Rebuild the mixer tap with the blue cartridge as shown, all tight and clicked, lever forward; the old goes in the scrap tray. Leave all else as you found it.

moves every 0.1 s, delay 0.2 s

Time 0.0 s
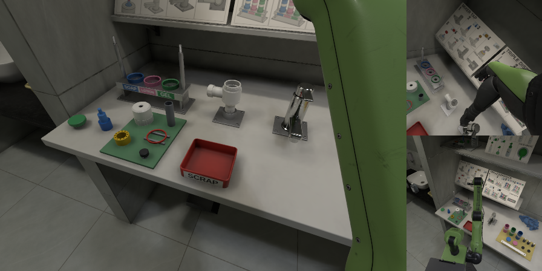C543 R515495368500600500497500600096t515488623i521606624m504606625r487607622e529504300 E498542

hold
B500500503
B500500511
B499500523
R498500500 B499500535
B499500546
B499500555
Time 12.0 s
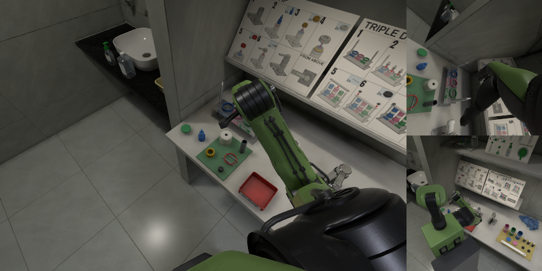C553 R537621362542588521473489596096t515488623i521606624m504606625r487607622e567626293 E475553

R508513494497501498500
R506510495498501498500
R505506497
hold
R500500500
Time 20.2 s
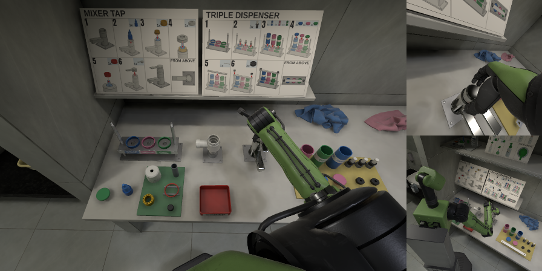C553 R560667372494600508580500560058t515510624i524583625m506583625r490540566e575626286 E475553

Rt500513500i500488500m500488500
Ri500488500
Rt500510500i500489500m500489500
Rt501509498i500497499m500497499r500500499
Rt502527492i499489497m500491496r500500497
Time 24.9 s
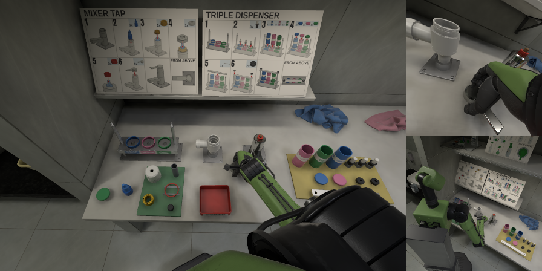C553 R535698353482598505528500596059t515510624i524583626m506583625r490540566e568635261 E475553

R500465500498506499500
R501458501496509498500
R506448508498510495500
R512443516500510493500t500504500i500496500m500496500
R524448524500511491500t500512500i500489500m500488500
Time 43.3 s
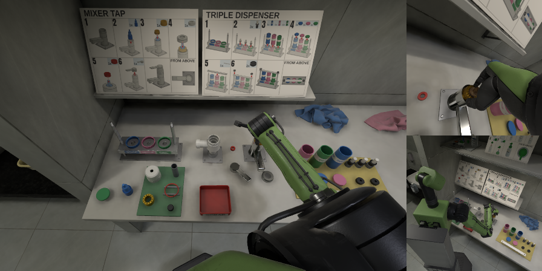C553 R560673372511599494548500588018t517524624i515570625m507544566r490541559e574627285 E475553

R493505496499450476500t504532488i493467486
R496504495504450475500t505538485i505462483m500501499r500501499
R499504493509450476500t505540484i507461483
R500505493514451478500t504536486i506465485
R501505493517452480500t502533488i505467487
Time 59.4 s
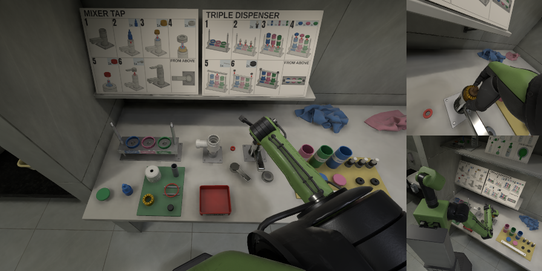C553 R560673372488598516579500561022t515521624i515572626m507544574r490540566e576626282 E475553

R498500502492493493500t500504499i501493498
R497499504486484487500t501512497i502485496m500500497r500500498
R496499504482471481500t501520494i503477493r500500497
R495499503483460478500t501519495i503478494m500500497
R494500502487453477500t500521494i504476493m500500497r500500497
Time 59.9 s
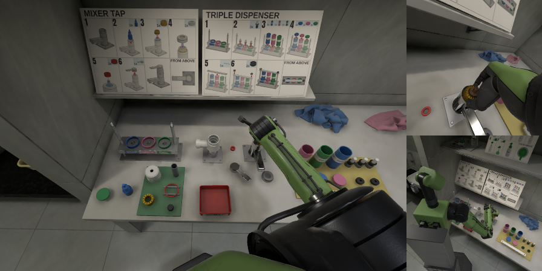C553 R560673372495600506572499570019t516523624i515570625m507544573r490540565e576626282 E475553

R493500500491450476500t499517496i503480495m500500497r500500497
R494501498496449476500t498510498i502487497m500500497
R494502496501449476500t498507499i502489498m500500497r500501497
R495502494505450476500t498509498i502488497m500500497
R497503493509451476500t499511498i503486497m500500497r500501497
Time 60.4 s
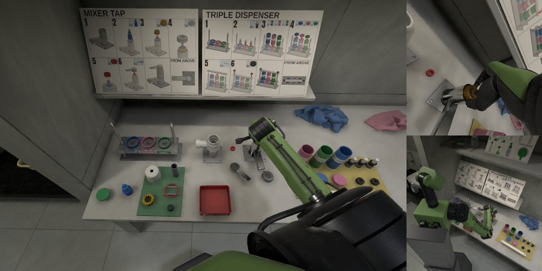C553 R560673372538592503493499600019t516523624i514570625m507544568r490540560e576627281 E475553

R500503492514452478500t500513497i503485496m500500497
R501504492518452480500t500515497i503484496r500501498
R502505493520454484500t500517496i502482495m500501498
R504505492521459488500t500515497i501485496
R504504494516473492500t500506499i500495499m500500501
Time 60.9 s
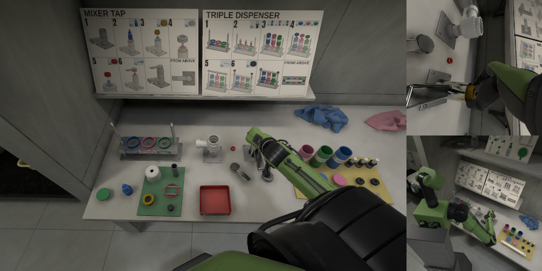C553 R559673372544565562419500558019t515522624i516569625m507544564r490542556e589621268 E475553

R502502496509487496500t501499500i501501500m500499501r500499501
R501501498503496499500t501497500i501501500
Rt501496500i501503500
R501500500500500500500t500496500i500503500
R500500500t500496500i500505500m500500504r500499504
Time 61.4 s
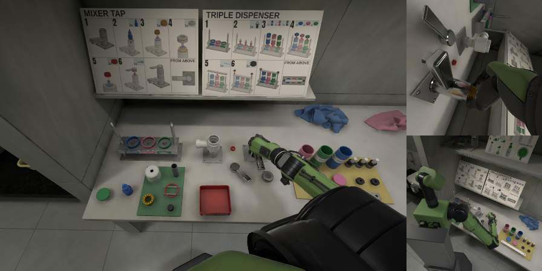C553 R560674371524547585404500528022t515521624i515572626m507544564r490541557e595617264 E475553

Rm500500506r500499506
R499499500499501500500t500499500i500502500m500499507r500499506
R499499501497504501500m499500506r500500505
R498499502493511503500
R496497504485523507500m500501502
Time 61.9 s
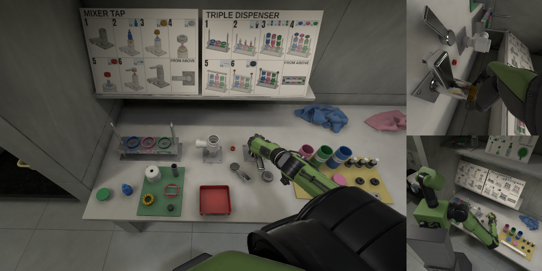C553 R559674371525548584404500529028t515517624i515577626m507543571r490540563e595616264 E475553

R495496505481536511500m500500501r500500501
R496495506480543515500m500500501
R498496506481547518500
R501496506485548521500
R502497505489549523500
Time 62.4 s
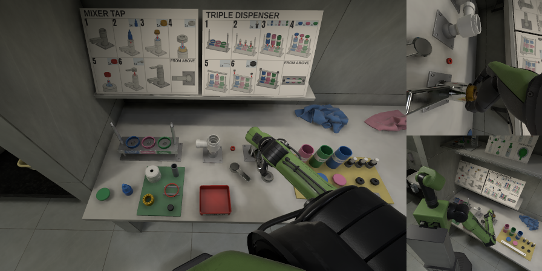C553 R559673372550578538440499580029t515517624i515577626m506543574r490540566e585624271 E475553

R504497504493549524500
R505498503498550524500
R506498502502550524500
R506499501506549523500
R506499499512548523500
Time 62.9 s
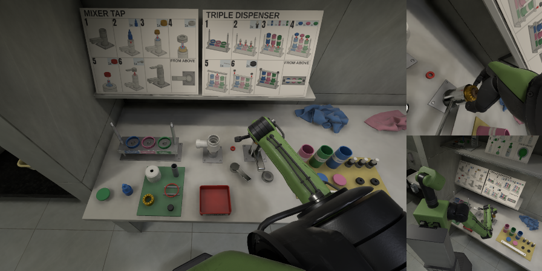C553 R559673372527596496517499599029t515517624i515577626m506543574r490540566e575627282 E475553

R506499497517544523500t500503500i500496500
R505500496518533520500t500505500i500495500
R503500496516519515500i500494500
R501499498510508508500t500504500i500494500
R500500500503502502500t500504500
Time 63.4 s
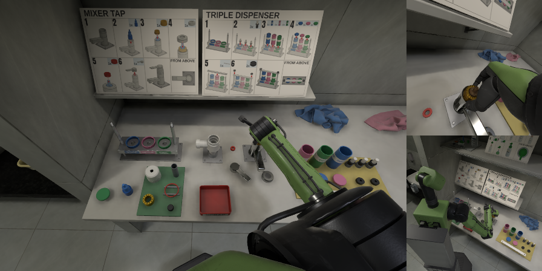C553 R560673372489598515579500561023t515520624i515573626m506543574r490540566e576626282 E475553

R498500502494495495500i500499499
R497500503486487488500t500506499i500491498m500500499r500500499
R496499504483474482500t501515497i502483496m500500497r500500497
R496499504482462478500t501521494i503475493
R495500502486454477500t501521494m500500497r500500497
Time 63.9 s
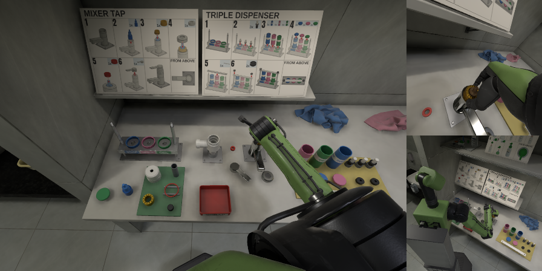C553 R560673372494600507573499568019t516523624i515571625m506543574r490540565e576626282 E475553

R494501500490450476500t501522494m500500497r500500497
R494501498495449476500t500520495i504478494m500500497
R494502496499450476500t499518495i504479494m500500497r500500497
R495502495504450476500t498516496i503482495m500500497
R496503493509450476500t498514497i502483496m500500497r500501497
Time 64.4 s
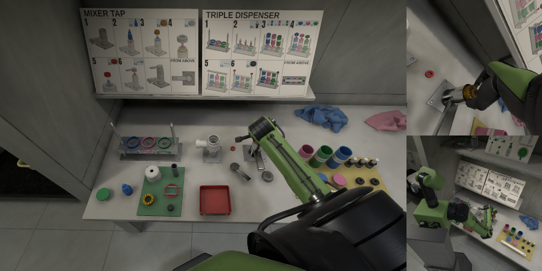C553 R560673372537593502497499600018t517524624i515570626m506543568r490540561e575627282 E475553

R498504492513451478500t498513497i502484496m500500497
R501504492517452480500t499512497i502485496r500501498
R502505493520454483500t499511498i502487497m500501498r500501498
R504505493522457486500t500509498i502489498r500501499
R504504494518470491500t500505499i501495499
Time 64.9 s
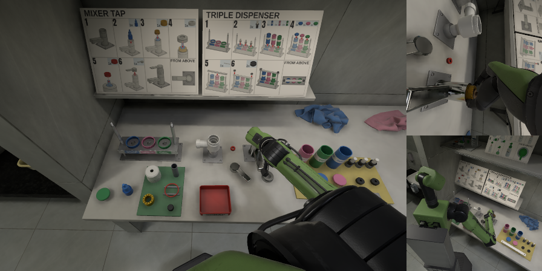C553 R559673372545567559421499561019t515523624i515570626m506544564r490541557e589622269 E475553

R503502496510485496500t501500500i500501500m500499501r500499501
R501501498504495499500t500498500i500501500
Rt500497500i500502500
R500500499500500500500t500496500i500503500
Rt500495500i500506499m500500504r500500503
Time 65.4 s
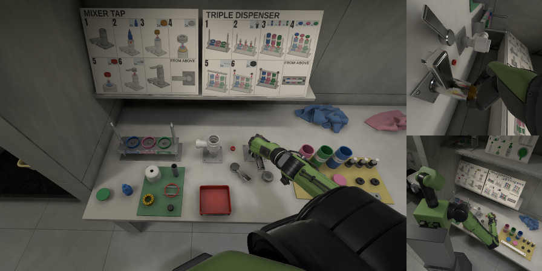C553 R559674371524547585404500528022t515521624i515572626m506543564r490541557e596616264 E475553

Rt500497500i500504499m500500506r500499505
Ri500502500m500500506r500499506
Rm500500506r500500505
R499499501497504501500r500500504
R499499502493510502500
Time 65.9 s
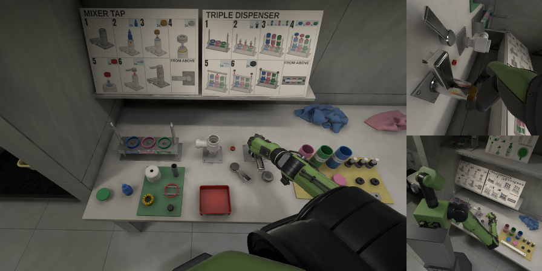C553 R559674371524547585404500528028t515517624i515577625m506543570r490540563e595616264 E475553

R497497504487521506500
R495496505482533510500
R496495505480542514500
R497496505481546518500
R500497506484548521500m500500501
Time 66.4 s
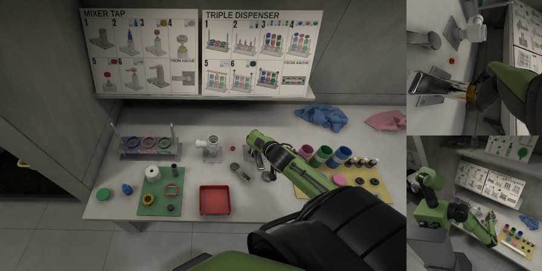C553 R559674372544567560420499560029t515517624i515577626m506543574r490540566e592619267 E475553

R502497506488549522500
R504497505492549523500
R504497504497549524500
R506498502502550524500
R506499500506549523500
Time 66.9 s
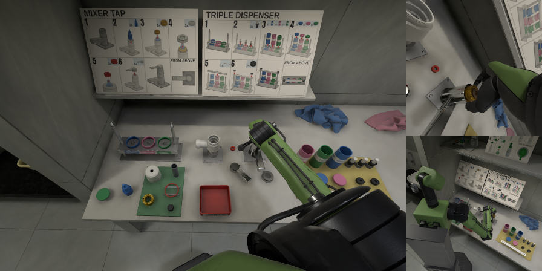C553 R559673372537593502495499600028t515517624i515577626m506543574r490540566e577627279 E475553

R506499499511548523500
R506499497516546523500t500502500i500497500m500501500
R505500496518536521500t500505500i500494500
R504500497517522516500i500494500
R502499498511510509500t500505500i500494500
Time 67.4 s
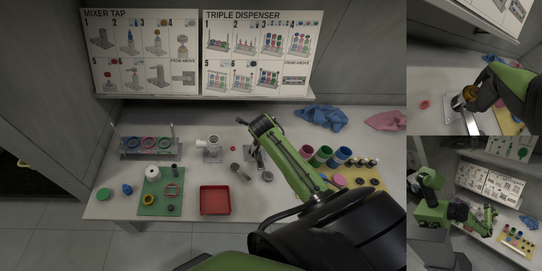C553 R560673372495600507573499569027t515518624i515576626m506544574r490540566e575627284 E475553

Rt500504500i500499500
R498500501496496496500t500501500i500496499
R497500503488489490500t501509498i502488497m500500498r500500499
R497500504483477483500t502518495i503479494m500500497r500500497
R496499504482464479500t502522494i504476493m500500497
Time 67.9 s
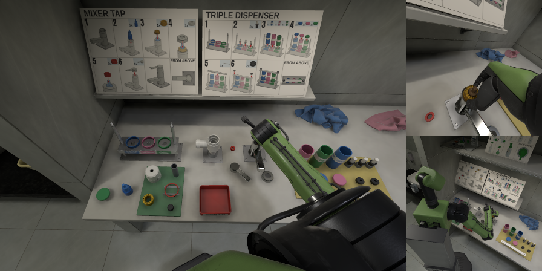C553 R560673372489598516579499562021t515522625i515571625m506544574r490540566e578626280 E475553

R494500503485455477500t501521494m500500497r500500497
R493500501489451477500t500522494m500500497r500500497
R493501498494450476500m500500497
R494502496499449476500m500500497r500500497
R494502494503450476500
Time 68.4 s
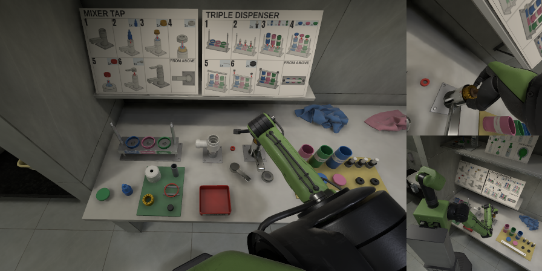C553 R560673372527596495519499598018t516523624i516569625m506544569r490540561e574627284 E475553

R496503493507451476500t501520494m500500497r500501497
R498504492512450477500t501519495i502478494m500500497
R500504491516451479500
R501505492519453483500t501519495i502479494m500501498r500501499
R503505493522456486500t501517496i503481495
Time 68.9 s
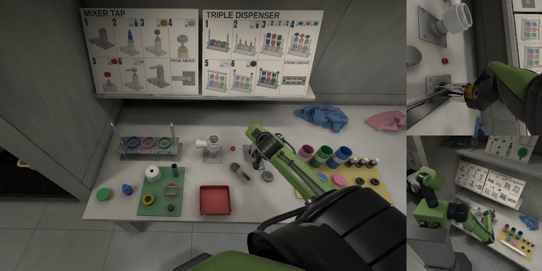C553 R559673372550575544435499576018t515524624i515570625m507544564r490541557e585624272 E475553

R504504493519467490500t501509498i502491498
R503503495512482495500t500501500i500501500m500499501r500499501
R501502497505493498500t500499500i500501500
Rt500497500i500502500
Rt500496500i500503500
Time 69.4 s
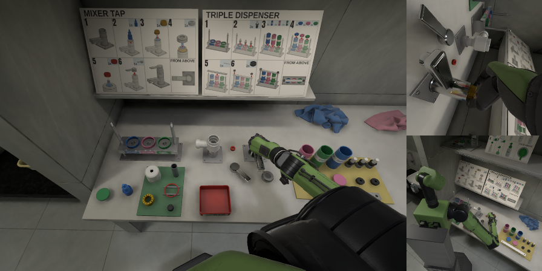C553 R559674371525548584404500528020t515523624i514571626m507544564r490541557e595616264 E475553

Rt500494500i500506500m500500503r500500502
Rt500496500m500500506r500499505
Ri501502499m500500506r500499506
Rm500500506r500500505
R500499500498502501500i500499500m500500504r500500504
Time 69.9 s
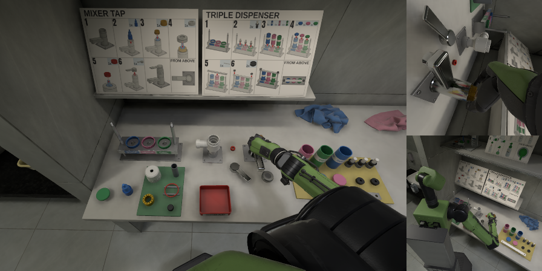C553 R559674371525547585404500528029t515517624i514578626m507544568r490540561e595616264 E475553

R499499501495507502500m500500503
R497498504489517505500
R496496505483530509500
R495495505480539513500
R497496505481545517500
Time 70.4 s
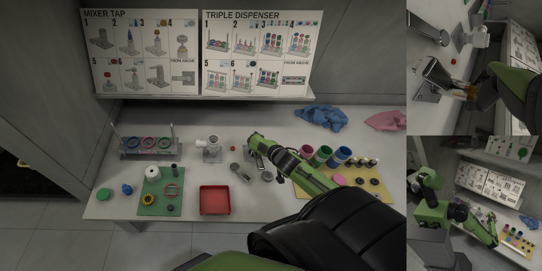C553 R559674372536558573410499544029t515516624i515577626m507544574r490540566e594617265 E475553

R499497506483548520500
R501497506486549522500
R503497505491549523500
R504497504496549523500
R506497503500550524500
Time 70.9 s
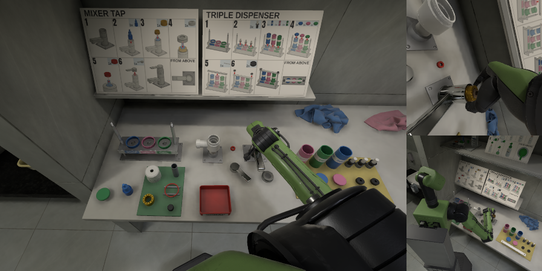C553 R559673372545588514472499596029t515516624i515577626m507544574r490540566e580626276 E475553

R506498501504550523500
R505499499509549523500
R505499498515547524500
R505499497518540522500t500505500i500494500
R505500496517526517500
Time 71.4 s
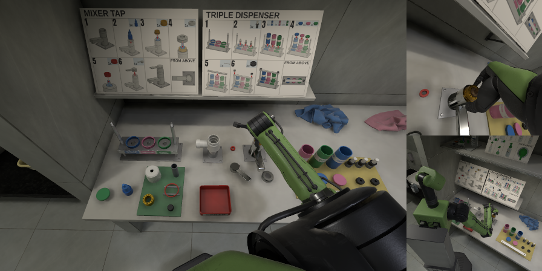C553 R559673372505600497558500582029t515516624i515577626m507544574r490540566e574627285 E475553

R503500497513513511500t500505500i500494500
R501500498507505505500t500504500i500499500
R499500500499499499500t500504500
R498500503490492492500t501502500i501495499
R497499504484481485500t501509498i502485497m500500498r500501498
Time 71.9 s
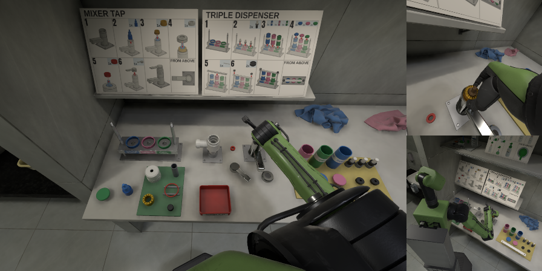C553 R560673372485597521581500558021t515522624i515572626m507544574r490540566e579626280 E475553

R496499504482467480500t501518495i503478494m500500497r500500497
R496500503484456477500t501521494i504476493m500500497r500500497
R495500501488451476500t501522494i504476493m500500497r500500497
R494501498492450476500m500500497r500500497
R494502497497450476500m500500497r500500497
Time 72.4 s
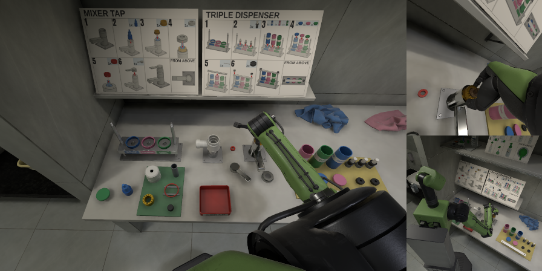C553 R560673372519598494532499595018t516523624i516569625m507544570r490540562e574627284 E475553

R494503495502450476500t500521494m500500497r500500497
R495503493506450476500t500520495i502478493m500500497r500501497
R497504492511451477500t500518495i501479494m500500497
R499504492515451478500t500517496i501480494m500500497r500501498
R501505492518452481500t501516496i502482495m500501498r500501498
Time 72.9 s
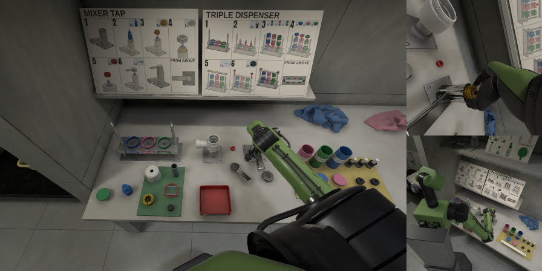C553 R559673372550582527454499589018t516523624i516569626m507544566r490541558e581626275 E475553

R503505493521456485500t500515497i502483496m500501498
R504504493520463489500t500509498i501490498m500501499r500501500
R504503495514477494500t500502500i500498500m500499501r500500501
R502502497507490498500t501499500i501501500r500499501
Rt501497500i501501500
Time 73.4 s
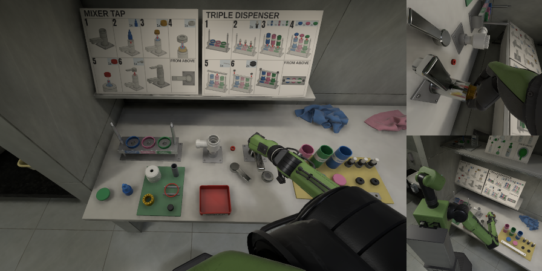C553 R559674371528550582405500532020t515523624i514570626m507545563r490542556e595617265 E475553

Rt501496500i501502500
R501500500500500500500t500495500i500505500m500500501r500500501
Ri500505499m500500505r500499505
R500500500i500504499m500500506r500499506
Ri500501500m500500506r500499506
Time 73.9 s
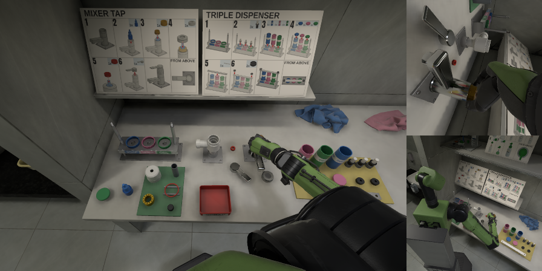C553 R560674371524547585404500528027t515518624i515575626m507544565r490541558e596616264 E475553

R498499500497503501500m500500505r500500504
R498498501494508502500i500499500r500500503
R497497504487520506500m500500502
R496496505482532509500
R496496506480541514500
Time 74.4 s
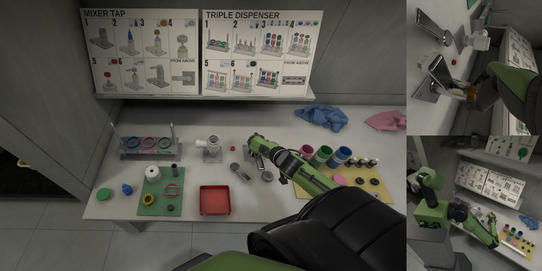C553 R559674371530553579406500535029t515516624i515577625m507543573r490540565e595616265 E475553

R497496506481546517500m500500501
R500496506484548520500
R502497505487549522500
R504498505492549523500
R504498504497549524500
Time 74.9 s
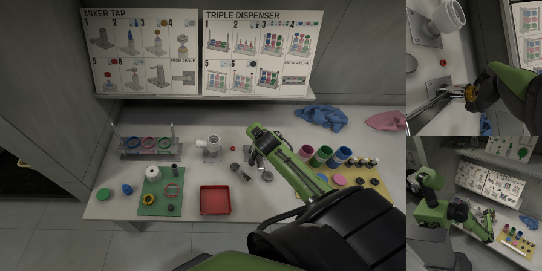C553 R559673372549584523459499591029t515516624i515577625m507543574r490540566e583625273 E475553

R505497502501549523500
R505498501505550523500
R505498499511548523500
R506499497516546523500t500501500i500499500
R506500496518537521500t500505500i500495500
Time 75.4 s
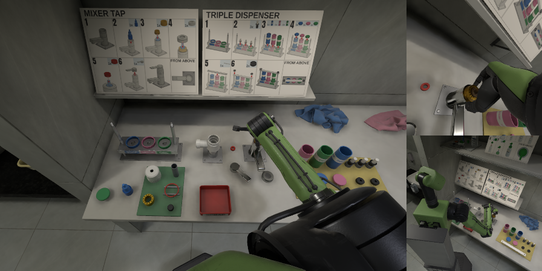C553 R559673372507600496553499585029t515516624i515577625m507543574r490540566e574627285 E475553

R504500497517524517500
R502500498512511510500t500505500i500495500
R501500499505504504500t500504500i500495500
R499500501497497497500t500504500
R497499503488490490500t500504499i501496499
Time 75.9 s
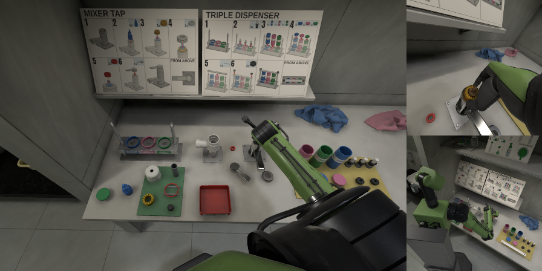C553 R560673372485597521581500558021t515521624i515572625m507543574r490540566e579626280 E475553

R496499504483478484500t501513497i502488497m500500497r500500498
R496500504482464479500t501520494i503479494r500500497
R496500502484455477500t501521494i503478493m500500497
R495500500489451476500t501522494i503477493m500500497r500500497
R494501499494450476500m500500497r500500497
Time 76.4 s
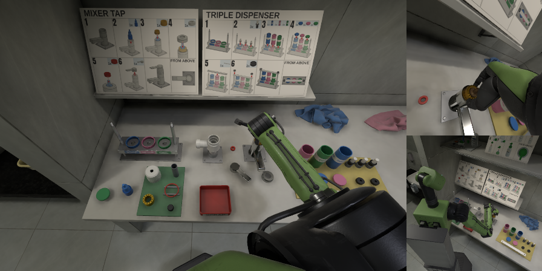C553 R560673372507600496554499584018t516524624i515570625m507543572r490540564e574627284 E475553

R495501496498450476500m500500497
R496502494503450476500m500500497r500500497
R497502493507450476500
R499503493512451477500m500500497r500501497
R500504492516451479500
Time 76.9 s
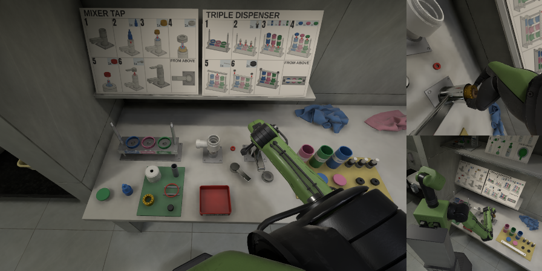C553 R559673372547586518467499594018t516524624i515570625m507544567r490540559e579627278 E475553

R502504493519453482500t500521494m500500497
R503505494521456486500m500501498r500501499
R503504494519465490500t500512497i502487497m500500499
R503503495513480495500t500501500i500499500m500500501r500500501
R501502497506492498500t501499500i500502500r500499501
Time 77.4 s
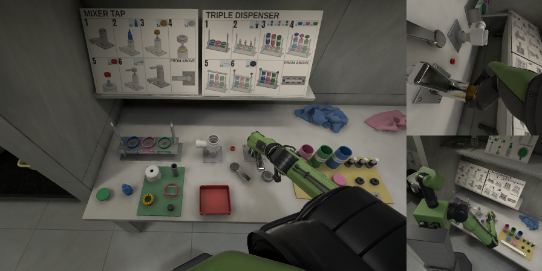C553 R559673372532555577408500539018t515524624i515570625m507544563r490542557e593618266 E475553

Rt501498500i500502500
R501500499500500500500t501497500i500503500m500500501
Rt500495500i500504500m500500503r500500501
Ri500504500m500499506r500499505
Rm500500506r500499506
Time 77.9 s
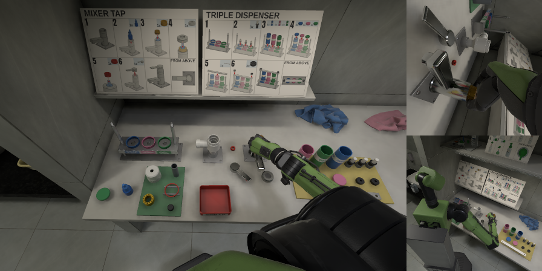C553 R560674371524547585404500527023t516520624i515574625m507544565r490541558e596616264 E475553

Rm499500506r500500506
R499499500
Rr500500502
Rm500500501
Rr500500501
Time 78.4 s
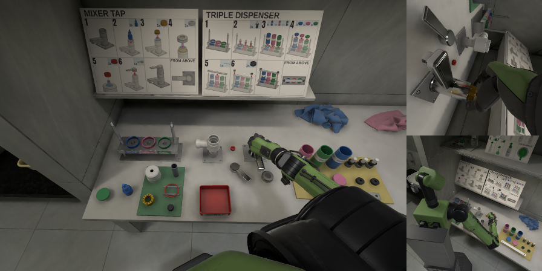C553 R560674371524547585404500527029t515517624i515577625m506543573r490540565e596616264 E475553

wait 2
R499499500497503501500
R499499501494508502500
R497497504487520505500
R496496504482532509500
R496495504480541514500
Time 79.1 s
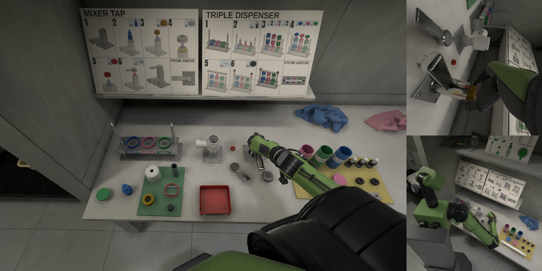C553 R560674371530553579406500535029t515517624i515577625m506543574r490540566e595616265 E475553

R498496505481546517500
R499497506484548520500
R501497506488549523500
R503497505492550524500
R505498504496550524500
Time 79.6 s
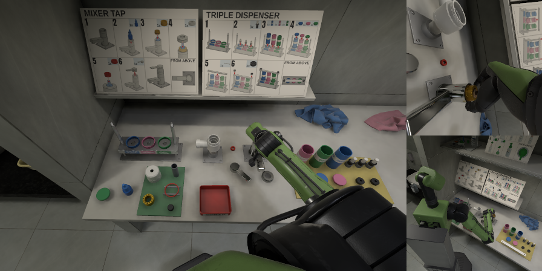C553 R559673372549584523459499591029t515517624i515577625m506543574r490540566e583625273 E475553

R505498503501550523500
R505498501505549523500
R505498499511548523500
R506499497516546523500t500501500i500499500
R506499496518537521500t500505500i500495500
